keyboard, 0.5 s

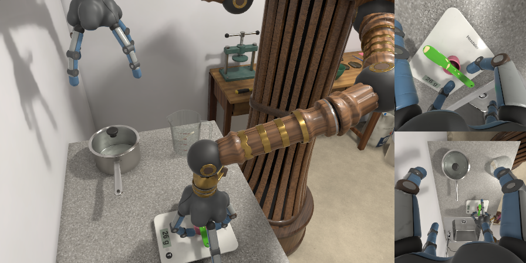R -251 356 748, 0 100 0, 87 0 -50, 195, tips 0 -110 179, 109 0 179, 0 109 179, -109 0 179. L 20 730 468, 0 100 0, 96 0 26, 46, tips 0 33 163, 144 0 159, 0 -33 162, -141 0 162. Camera 783, 0 62 78, 100 0 0

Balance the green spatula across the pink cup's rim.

L> r35 index 1 0 -1 ring -1 0 -1
